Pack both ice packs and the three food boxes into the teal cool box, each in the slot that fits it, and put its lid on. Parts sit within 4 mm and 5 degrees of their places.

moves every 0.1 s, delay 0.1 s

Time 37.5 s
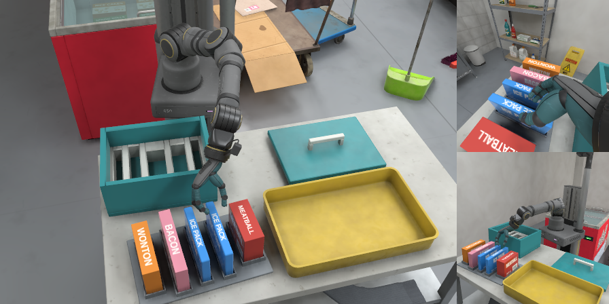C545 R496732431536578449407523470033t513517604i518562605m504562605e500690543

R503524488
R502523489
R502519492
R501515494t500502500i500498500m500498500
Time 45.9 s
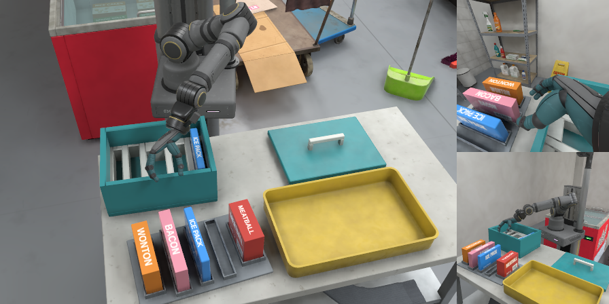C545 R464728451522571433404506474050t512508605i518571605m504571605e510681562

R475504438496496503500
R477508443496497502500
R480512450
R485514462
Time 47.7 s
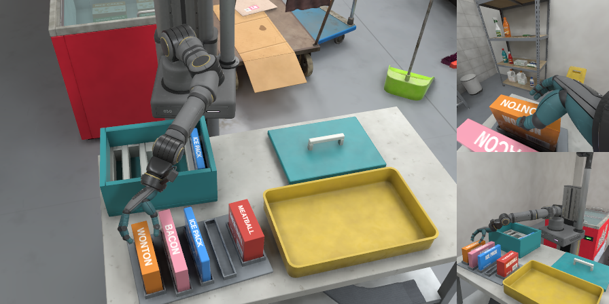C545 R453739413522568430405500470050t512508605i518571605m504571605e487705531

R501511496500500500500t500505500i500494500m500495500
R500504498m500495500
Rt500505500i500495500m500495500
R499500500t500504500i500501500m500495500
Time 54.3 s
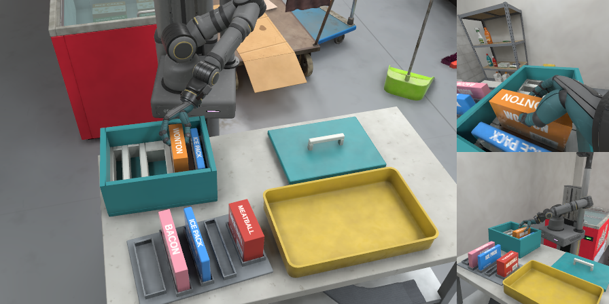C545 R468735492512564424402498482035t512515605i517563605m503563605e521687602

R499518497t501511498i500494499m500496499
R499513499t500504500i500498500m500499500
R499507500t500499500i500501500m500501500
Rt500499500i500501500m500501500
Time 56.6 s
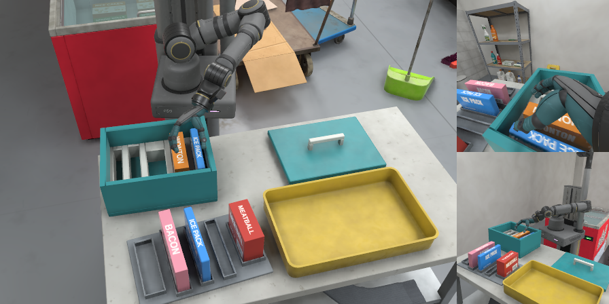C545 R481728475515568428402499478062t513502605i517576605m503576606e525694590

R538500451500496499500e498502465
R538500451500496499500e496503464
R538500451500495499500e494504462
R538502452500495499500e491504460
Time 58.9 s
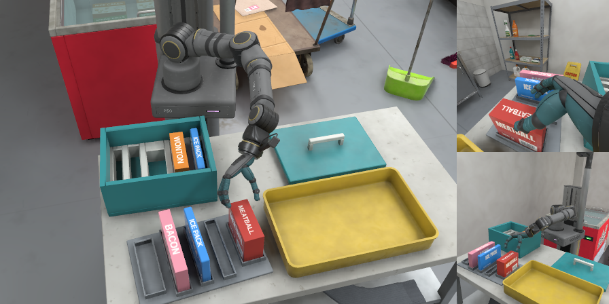C545 R513735436522568431405500469062t513502605i517576605m503576606e517701556

R505524485e489509483
R504523488e491511485
R502519491t500501500i500497500m500497500e492507489
R500512495t500504500i500495500m500495500e495504494
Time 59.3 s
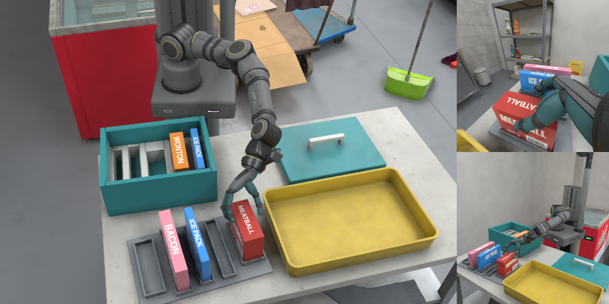C545 R515743431522568431405500469061t513502605i517576605m503576606e513705550

R499505498i500495500e498502498
Rt500504500i500495500m500495500
Rt500504500i500495500m500495500
Ri501500500m500499500
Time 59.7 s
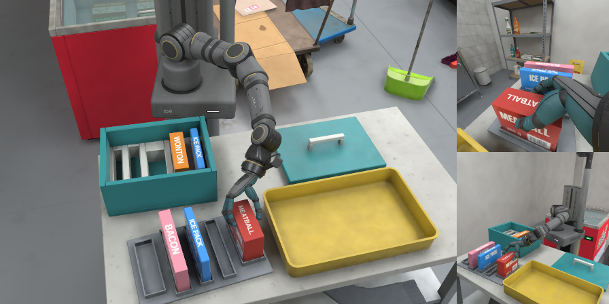C545 R514745431522568431405500469053t513506605i517571605m503571606e513705550

Rt500503500i500501500
Rt500502500i500498500m500498499
Rt500506500i500493500m500495499
Rt500511499i500490499m500493499
R499498500t501513499
R499491500t501514498i500491499m500494499
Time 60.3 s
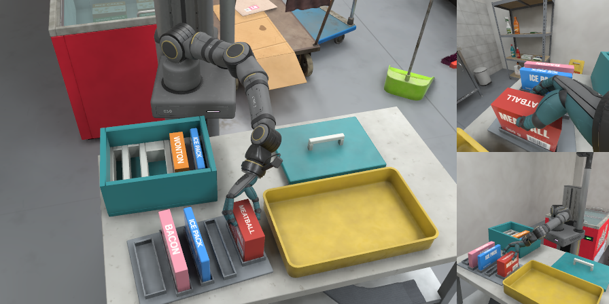C545 R515745431522568431405500469047t513508605i518568605m503568605e513705550

R499482500
R498467500
R498455501t502514499m501494499
R496445503
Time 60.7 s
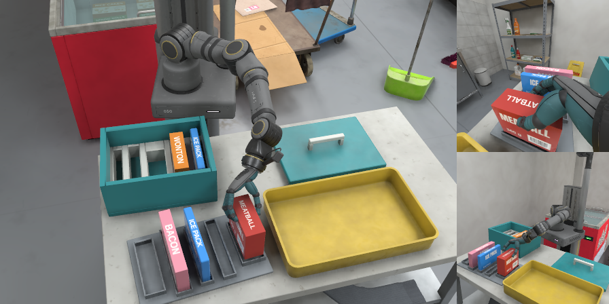C545 R515737431523568431405500469047t512509604i518568605m503568605e512703550

R493441506499500500500
R486442513
R477448521498501499500
R467460530498502499500
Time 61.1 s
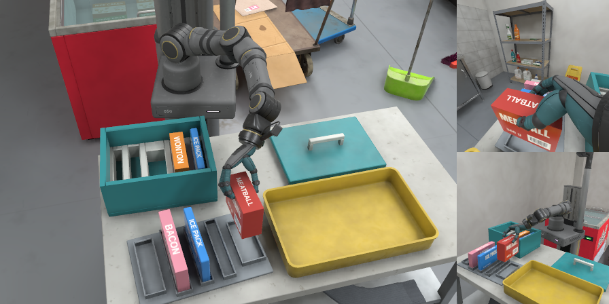C545 R512717433523568430405500469047t512509605i518568605m504568605e511693552

R460473536498503499500e503463540
R456486540
R454495542499503500500
R453500543498503500500
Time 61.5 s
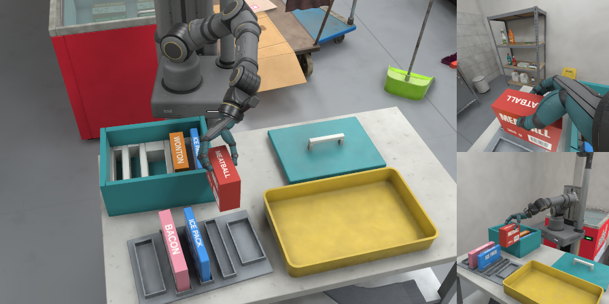C545 R498708446522566428404500472047t512509605i518568605m504568605e512680566

R453500543498503500500t503514499m500494499
R453500542498503499500
R453500542498503499500
R453500542498503499500
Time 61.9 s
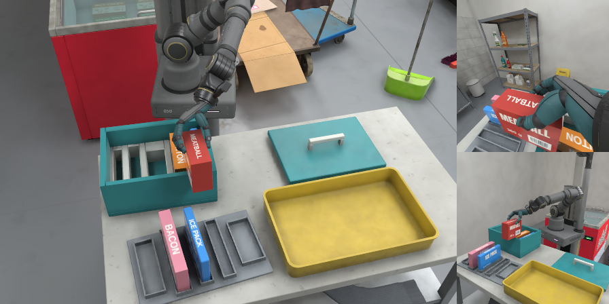C545 R481709462520564426403500475047t513508605i518568605m503568605e510671580

R453499542498503500500
R453499541498503500500
R454500541498503500500
R459500537499503500500
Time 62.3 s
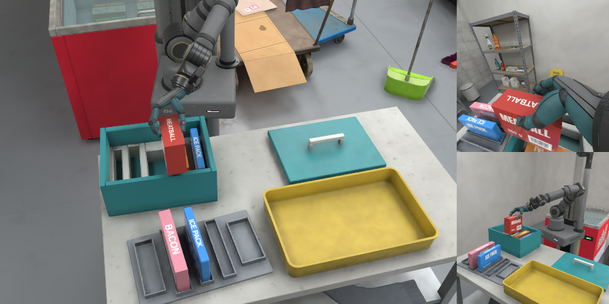C545 R464709477518562423403500478047t513508605i518568605m503568605e506666592

R464500532499503500500
R473499524
R481498516
R490498508499501500500
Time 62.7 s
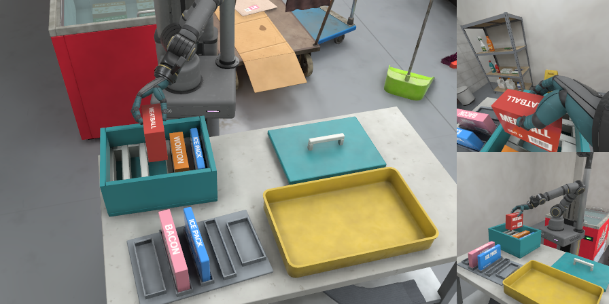C545 R452709488516561422402500480047t513508605i518568605m503568605e501663600

R495499503
hold
R499499500
hold
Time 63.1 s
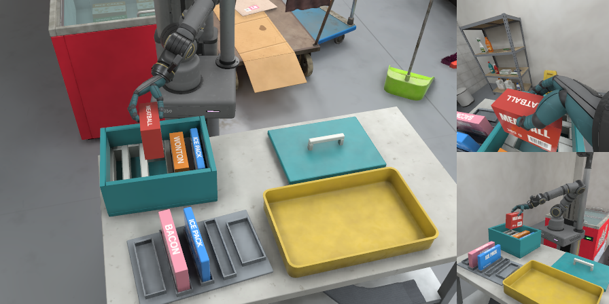C545 R451709490515560422402500481047t513508605i518568605m503568605e500662602

R500499499501500500500t504514498
R500505498503500500500
R500512496506500501500
R500520494509500501500
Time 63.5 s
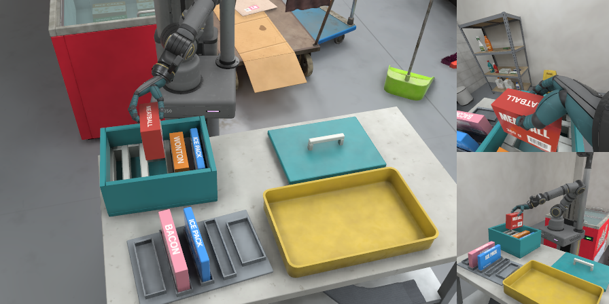C545 R451710490515562423402500481047t514509604i518568605m503568605e500662601

R500524493511500502500t501514499i499491499m500495499
R500522494510500501500
R500517495508500501500
R500509497
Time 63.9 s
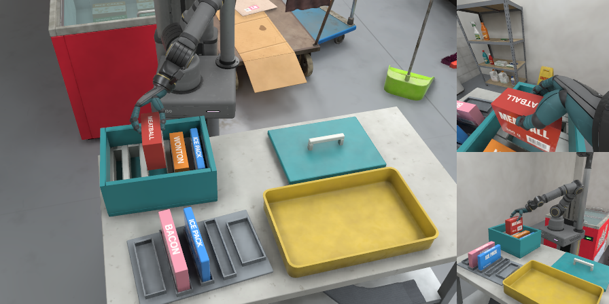C545 R451719488513571431402501481047t514508604i517568605m503568605e501662595

hold
hold
hold
R499505500502499502500
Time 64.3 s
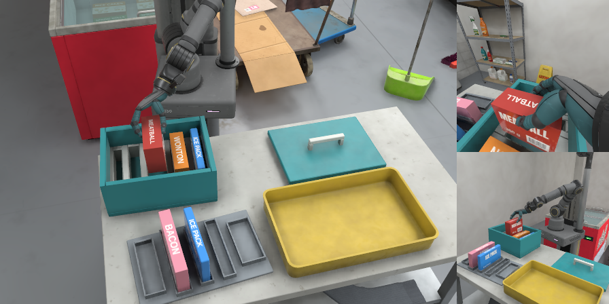C545 R451721487513573433402501481047t514508605i517568605m503568605e501662593

R499511501504498503500
R499514501504498503500
R499513500
R499511500t500514498
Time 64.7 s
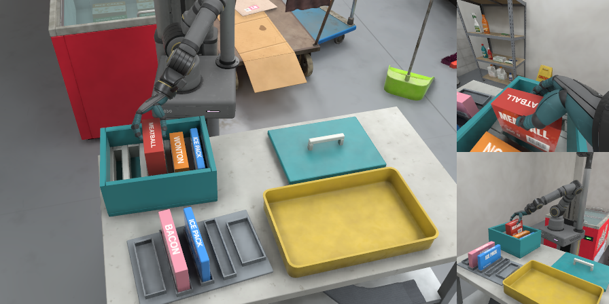C545 R451725487512576436402498479047t514508605i517568605m503568605e501662590

R499510500
R499509500
R500509499
R500508497
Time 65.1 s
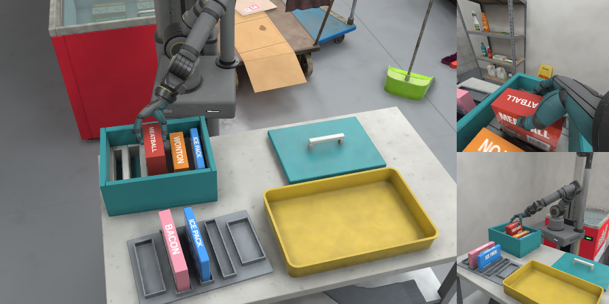C545 R451729487512576436402498479047t512508604i517568605m503568605e502663589

R500508496
R499508498499500500500
R499507501498500500500
R498507503497500499500
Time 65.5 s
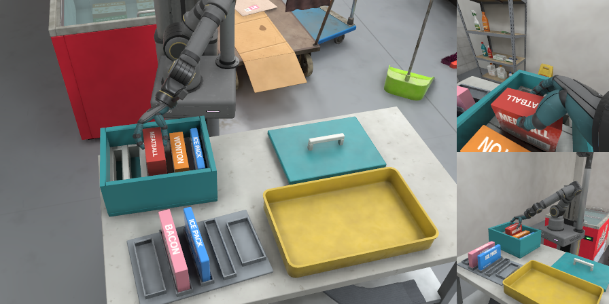C545 R451732487512575435402498479047t512508604i517568605m503568605e503664586

R498506504496500499500
R499504503
hold
R499500500
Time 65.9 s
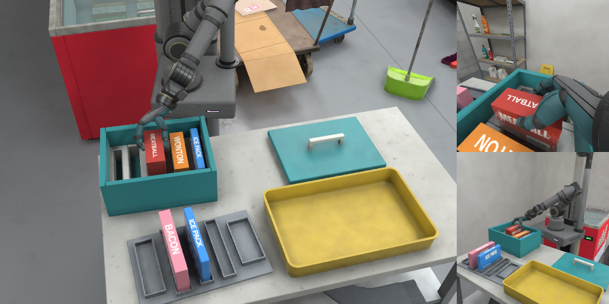C545 R451734488513573433402498479047t512508604i517568605m503568605e504665586

hold
hold
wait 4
R500500499
hold
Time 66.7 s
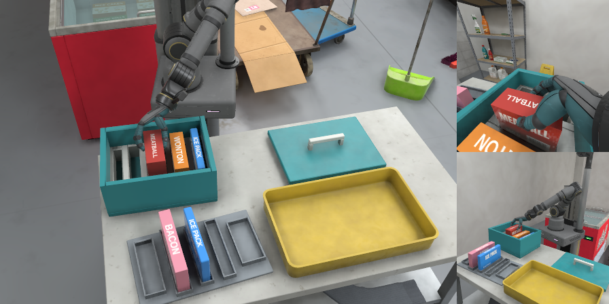C545 R451734487513573433402498479047t512508604i517568605m503568605e504665586

hold
R499499500
hold
R498501501499500500500
R498504503497500500500
R498509504496500499500
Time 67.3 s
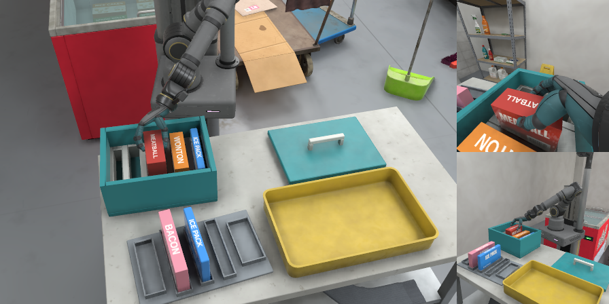C545 R451735487513573432402498480047t512508604i517568605m503568605e505665586

R498513504
R498515503498500499500
R499514502
R499511501t501507500i500496500m500498500
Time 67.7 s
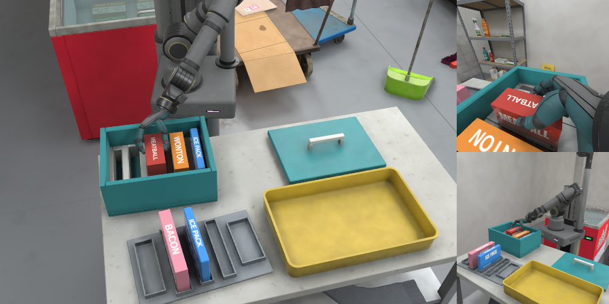C545 R451740489513570430402498480047t512508604i517568605m503568605e506667583

R499506500t499500500i500499500m500499500
R499502500t500499500i500501500m500501500
R499500500t500499500i500502500m500502500
Rt500499500i500502500m500503500
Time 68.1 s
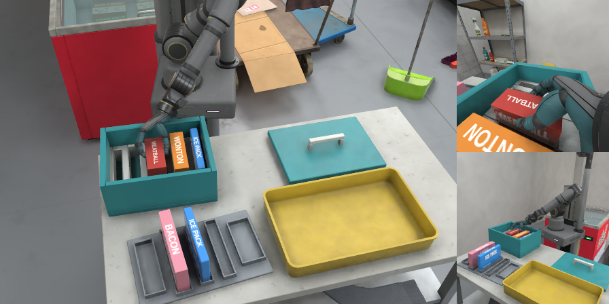C545 R451742489513570429402498480051t512506604i517570605m503570605e506667582

Rt500497500i500503500m500503500
Rt500496500i500503500m500504500
Rt500498500i500503500
R499496500
R499488500t501501500i501501500m501501500
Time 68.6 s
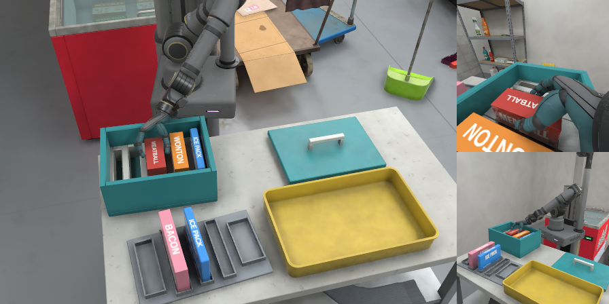C545 R451742489513570430402498480058t512503604i517573605m503574605e506667582

R500477497t501506500i501495500m501495500
R501467492500499500500
R502466479t500506500i500495500m500495500
R504474462499498500500t500505500i500496500m500495500
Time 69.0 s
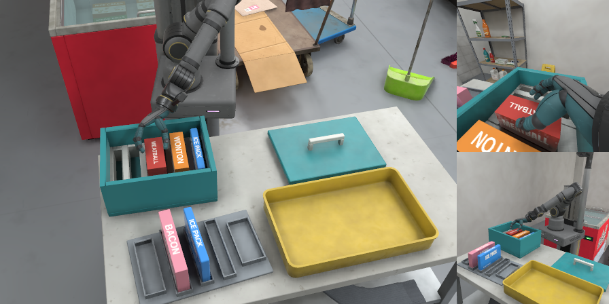C545 R451735488514570430402498479050t513507604i518570605m504571606e504665586

R505485447499498500500t500503500i500498500m500499500
R506494440499497499500t500507500i500495500m500497500
R507498439499497499500t500501500i500499500m500499500
R509499440499497499500t500505500i500496500m500497500
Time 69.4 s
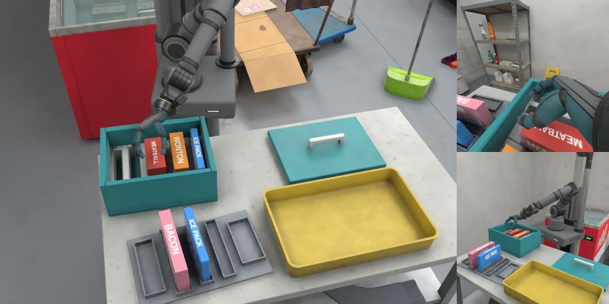C545 R453728472515569430403498477042t513512604i518566605m504567606e502665576

R512500440499496499500t500499500i500501500m500499500
R516500440499496499500
R518502441499496499500e489520460
R520504442499496498500
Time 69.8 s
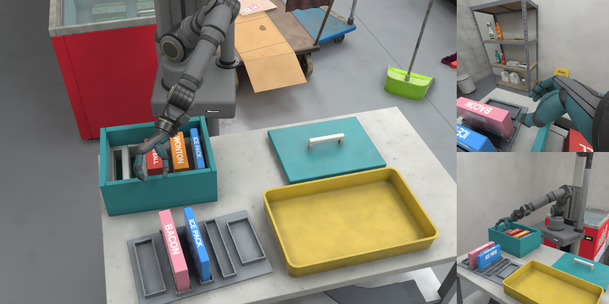C545 R457728450519569430404499473038t513514604i518565605m504565606e499670560

R519507447
R517510453499498499500
R514513464
R510512474
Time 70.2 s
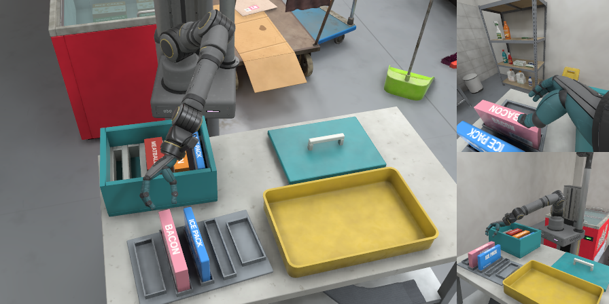C545 R464729430522568430405500470040t513513604i518566605m504565606e495680547

R506509484
hold
hold
hold
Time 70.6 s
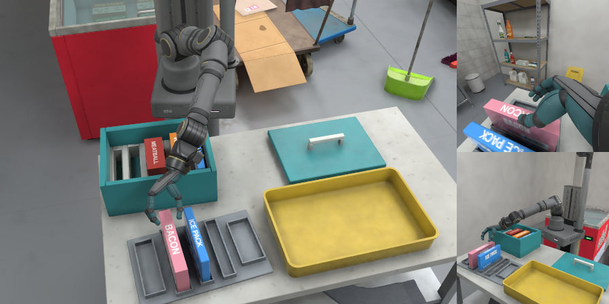C545 R467733423522568430405500469040t513513604i518566605m504565606e494687541

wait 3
R499499500
hold
hold
R502505495
R504512490
R505520485
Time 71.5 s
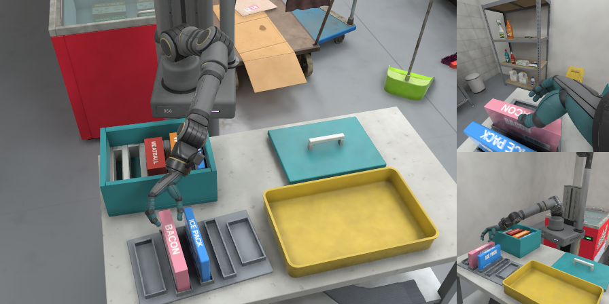C545 R468735421523568430405500469040t513513604i518566605m504565606e494689540

R505524485
R504524488500500499500
R502519492t500503500i500497500m500497500
R500511495t500505500i500495500m500494500
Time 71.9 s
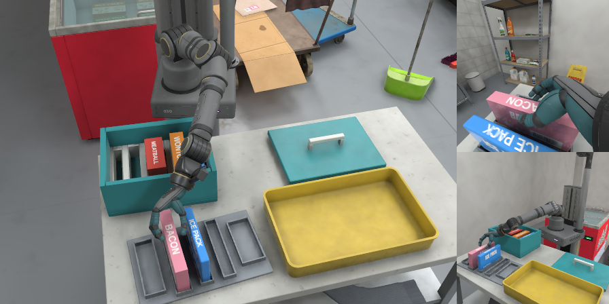C545 R470742417523568430405500469040t513513604i518565605m504565606e493696536

Ri500495500
R498501499t500504500i500495500m500499500
Rt500504500i500495500
Rt500504500i500495500
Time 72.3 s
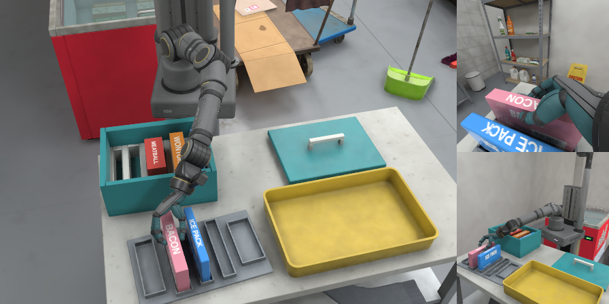C545 R469744416523568430405500469029t513519604i518560606m504561606e492698535

Rt500501500i500501500
Rt500504499i500496499m500497499
Rt500509498i499493498m500495499
Rt501512497i499489497m500494498
R499498500t501512497
R499491501t501513497i500490498
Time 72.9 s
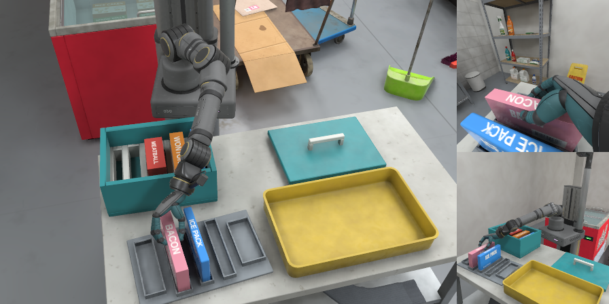C545 R470744416523568430405500469026t513521604i517558605m504559605e492698535

R500481501m500496499
R500466501
R499453501
R498443503
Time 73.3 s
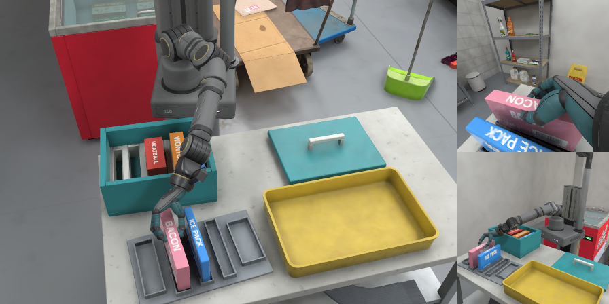C545 R470737416523568430405500469025t512521604i518558605m503559605e491694536

R496439507
R491441517499501500500
R486447528499502500500
R479461541499503500500
